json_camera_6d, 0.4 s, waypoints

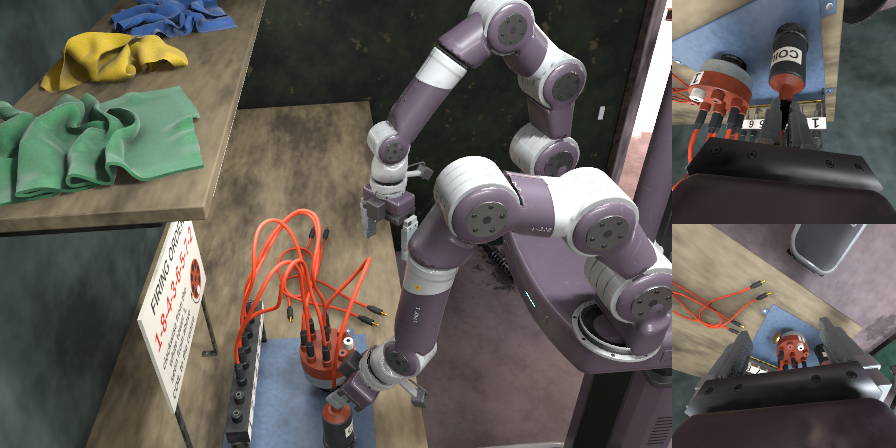R 106 35 1182, 5 81 58, 68 40 -62, 94. L 5 306 1041, -48 52 71, -47 53 -71, 14. Base. Camera 1831, -6 -81 -58
{"right": {"position": [0.106, 0.035, 1.182], "rotation": [0.732, -0.428, 0.530, 0.679, 0.398, -0.616], "gripper": 0.094}, "left": {"position": [0.005, 0.306, 1.041], "rotation": [0.741, 0.672, 0.010, -0.469, 0.527, -0.708], "gripper": 0.014}, "base": [0.000, 0.000, 0.000]}

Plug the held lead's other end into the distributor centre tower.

{"right": {"position": [0.106, 0.035, 1.181], "rotation": [0.732, -0.428, 0.530, 0.679, 0.398, -0.617], "gripper": 0.094}, "left": {"position": [0.005, 0.319, 1.052], "rotation": [0.752, 0.659, -0.006, -0.470, 0.530, -0.705], "gripper": 0.000}, "base": [0.000, 0.000, 0.000]}
